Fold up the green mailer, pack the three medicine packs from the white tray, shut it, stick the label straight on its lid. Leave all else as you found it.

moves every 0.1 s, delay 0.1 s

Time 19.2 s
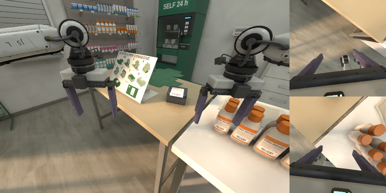C530 R565571324500600500600500492128e613515268 L453567330500600500600500492128e395512285 E505531

hold
E490508
E466527
E438548
E421561
E426558
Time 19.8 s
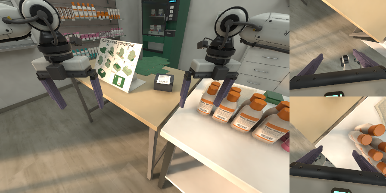C540 R543567337500600500599500513128e602512292 L433564320500600500599500513128e385509263 E493540

E451539
hold
hold
hold
hold
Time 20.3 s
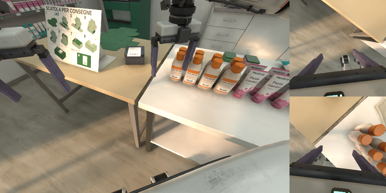C548 R524565344500600500596500529128e590509310 L419561309500600500596500530128e381506245 E483548

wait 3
R500497500 L500497500
R500492500e500492500 L500492500e500492500
R500486500e500485500 L500486500e500485500
R500482500e500481500 L500482500e500481500
R500478500e500480500 L500478500e500480500
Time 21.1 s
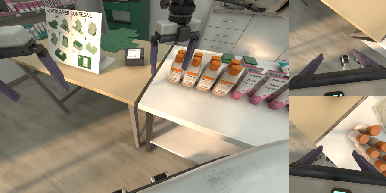C548 R524564344500600500596500529128e590510310 L419561309500600500596500530128e381507245 E483548

R500474500e499478500 L500474500e501478500
R500477500e499479500 L500477500e501479500
R500482500e500481500 L500482500e500481500
R500482500e500481500 L500482500e500481500
R500480500e500481500 L500480500e500481500
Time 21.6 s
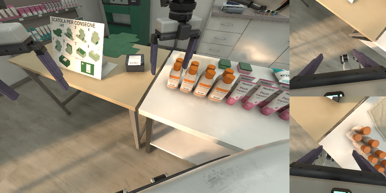C548 R524563344500600500596500529128e590509310 L419560309500600500596500530128e381505245 E483548

R500481500e500481500 L500481500e500481500
R500483500e500481500 L500483500e499481500
R500481500e501480500 L500481500e499480500
R500478500e500479500 L500478500e500479500
R500480500e500480500 L500479499e500480500
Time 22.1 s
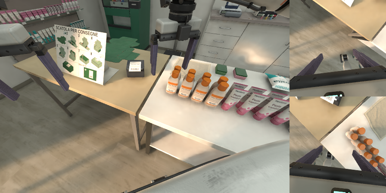C548 R524563344500600500596500529128e590510310 L419560309500600500596500530128e381507245 E483548

R500481500e500480500 L500481500e500480500
R500480500e500480500 L500480500e500480500
R500479500e500480500 L500479500e500480500
R500480500e500480500 L500480500e500480500
R500481500e500480500 L500481500e500480500
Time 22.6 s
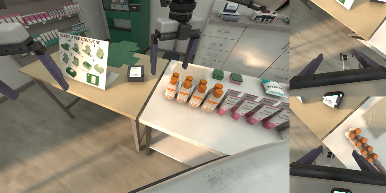C548 R524563344500600500596500529128e590509310 L419560309500600500596500530128e381506245 E483548

R500481500e500480500 L500481500e500480500
R500483500e501481500 L500484500e499481500
R500489500e501485500 L500489500e499485500
R500495500 L500495500e499492499
R500499500
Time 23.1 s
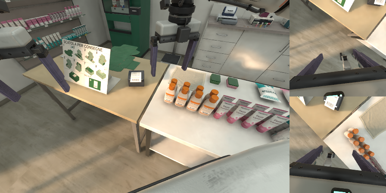C548 R524565344500600500596500530128e590509311 L419562309500600500596500530128e381506245 E483548

hold
hold
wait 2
L502500501500500499500
L506502501500500497500
L512505501499499495500
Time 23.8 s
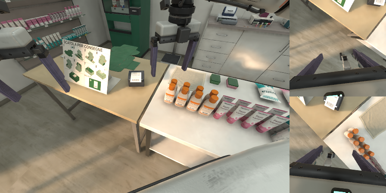C548 R524565344500600500596500529128e590509310 L420562309501600500596499530128e381506245 E483548

L518507502499498492500
L524508503499497489500e500505503
L529509503498497486500e500505503
L534508504498496484500e499507504
L539507505497494481500e499510505
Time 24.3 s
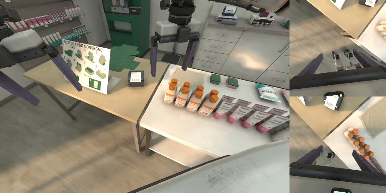C548 R524565344500600500596500529128e590509310 L432566310521598498592481534128e381510247 E483548

L544505507496492479500e499511505
L546502509495490477500e499513506
L548497512495487475500e498515505
L548493515493485473500e498517505
L545489520491482471500e499518506
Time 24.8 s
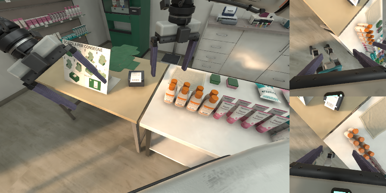C548 R524565344500600500596500529128e590509310 L457567315560580498568450554128e381517251 E483548

L541486525489479471500e498519504
L534483529487478471500e499519505
L526480531484477470500e498518502
L517480530482477471500e497518500
L509480526480478472500e495517496
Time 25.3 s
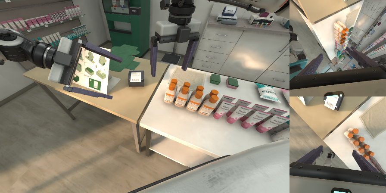C548 R524565344500600500596500529128e590509310 L476558330591538515509447584128e380526254 E483548

L503480519478480473500e494516494
L498480512477483474500e492514490
L494481508476486474500e491510487
L491484507474487474500e492509487
Re499500500 L488489508473487475500e492509487
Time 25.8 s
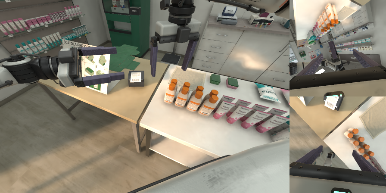C548 R524565344500600500596500530128e590509311 L475547339592501540460503592128e376533248 E483548

Re500500499 L485495508472488476500e492508486
L482501508470488476500e492508486
L480507510467487476500e492506485
L479512513463487475500e494504488
L478515516458486475500e495500490
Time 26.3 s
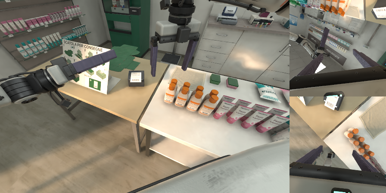C548 R524565344500600500596500529128e590509310 L466548344578493562457565562128e372536241 E483548

Re500500500 L478517519453485474500e497495494
L480515518450484473500
L484514513451484474500
L488515506454484477500e501488502
L488518501457483480500e503487505
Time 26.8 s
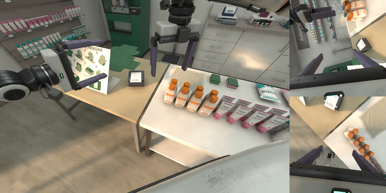C548 R524565344500600500596500529128e590509310 L456557352560524576496596473128e372531240 E483548

L488521497459482483500
L488524495461480486500
L486525494464479490500
L483524493466478493500e509491515
L482521490468477495500e510493516
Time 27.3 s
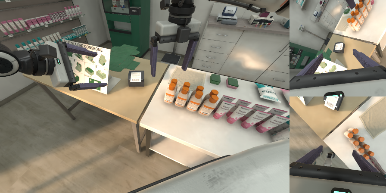C548 R524565344500600500596500530128e590509310 L448570349543566561544544422128e376525246 E483548

L483518486470476496500e511492516
L484514484473475498500e510491513
L484509482476476500500e510490512
L485506481477477501500e510492512
L486502480479477501500e510491511
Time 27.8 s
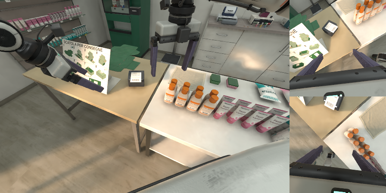C548 R524565344500600500596500529128e590509310 L440577341525588540577507436128e381520253 E483548

L487500480482478502500e510493511
L489499480484480503500e509495510
L490497481485482504500e509494509
L491495483487484504500e509493508
L492494485489486504500e507494506
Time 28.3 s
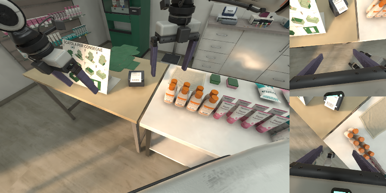C548 R524565344500600500596500529128e590509310 L433575329509599514596495473128e385517258 E483548

L494495486491488504500e506495505
L495495488493489504500e505496504
L495495490494491503500e505498505
L496495492495494502500
L498498494496496502500
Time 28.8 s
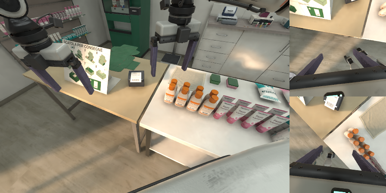C548 R524565344500600500596500529128e590509310 L430573323501600502600499493128e388515260 E483548

L499499497498497501500
hold
hold
hold
hold
R499501498499500501500
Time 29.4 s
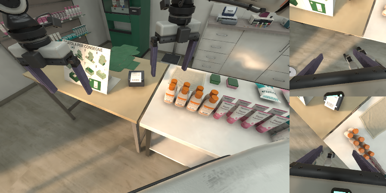C548 R524565344500600500596500529128e590509310 L430572322500600500600500495128e388515260 E483548

R497502495498501502500
R495504492496501504500
R492505488494502506500
R490505484492502507500
R488505480490503508500
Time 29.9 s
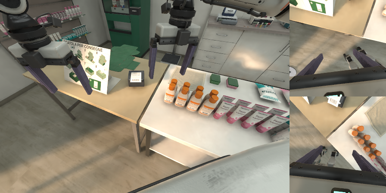C548 R520567338490599489596513526128e592512310 L430572322500600500600500495128e388515260 E483548

R486505476488504510500
R483503474487505512500e511509497
R482500471485506513500e512509496
R481496469482507514500e514512495
R479491468480509515500
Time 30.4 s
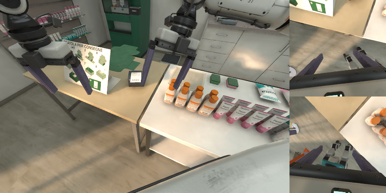C548 R510567322464586465591540507128e598517309 L430572322500600500600500495128e388515260 E483548

R479485468478510515500
R479479470476511515500
R480473473475513516500e516514491
R481467478472515516500e517512489
R482461484470516515500
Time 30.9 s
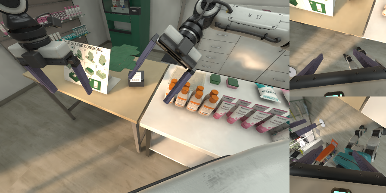C548 R499552307432548445572557461128e607525305 L430572322500600500600500495128e388515260 E483548

R483456493468517514500
R482453503465518512500
R481452515461520510500e509507492
R478454526457521507500e504503496
R477460537453520504500e500502500
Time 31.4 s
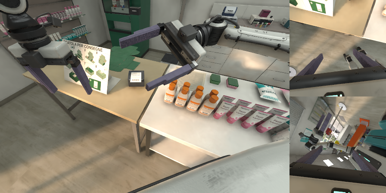C548 R489529312410501457542524413128e613530300 L430572322500600500600500495128e388515260 E483548

R477470546450519502500e498500502
R478482553447519499500e497499503
R482496557444518498500e497499503
R486513557442518497500e497498503
R490530554440517495500e497498503
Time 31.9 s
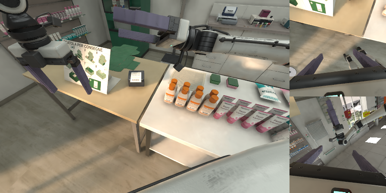C548 R478525344402484509507423437128e610529302 L430572322500600500600500495128e388515260 E483548

R494544547440517494500e495497504
R497558537440517493500e494498505
R499566524443517490500
R499564512452515487500
R499553503463513484500e485490510
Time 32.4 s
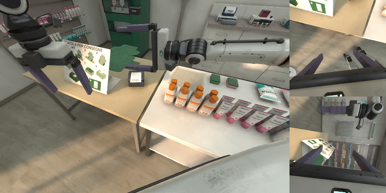C548 R476554358409523535487405528128e606526305 L430572322500600500600500495128e388515260 E483548

R501539501473512482500e483492511
R505528502477512482500e483488510
R511519505477516484500e482485509
R517516505475520487500e482488508
R522514505474525489500e484491507
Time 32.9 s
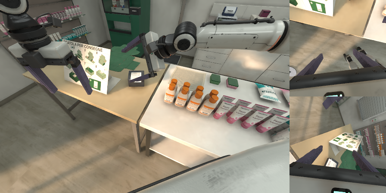C548 R481569360433565535479438575128e597520310 L430572322500600500600500495128e388515260 E483548

R525512503473528491500e487494506
R527509499474529492500e488494505
R527507494476529492500e489493504
R526504491479528492500e489495504
R524501489481527492500e490494503
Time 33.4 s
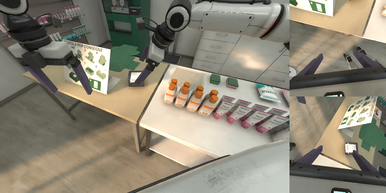C548 R497574357465590525526483595128e591517313 L430572322500600500600500495128e388515260 E483548

R523499487483525492500e490494503
R522496487485523492500e490495503
R520496486487521492500e490496503
R518495486489520492500e492496502
R517493486490517492500e493497502
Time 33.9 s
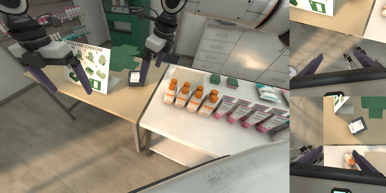C548 R507572350485598512560499580128e586515314 L430572322500600500600500495128e388515260 E483548

R515493487492515493500e493497502
R512494489493513494500e495497501
R510494491494511494500e495498501
R509495492495508495500
R507496494497506496500
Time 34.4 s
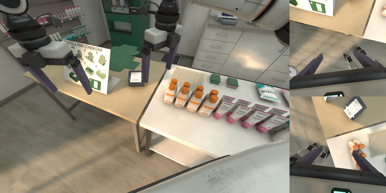C548 R513568345497600502577501564128e584513315 L430572322500600500600500495128e388515260 E483548

R505497495498504497500
R502498497499503499500
hold
hold
hold
B500500502
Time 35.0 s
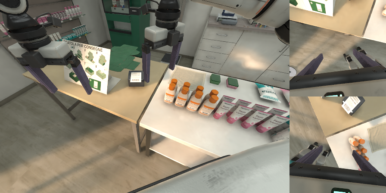C548 R515567343500600500580500560128e583513315 L430572322500600500600500495128e388515260 E483548

B500500510
B500500520
L499500499 B500500531
B500500540
R499500500 L499500499 B500500549
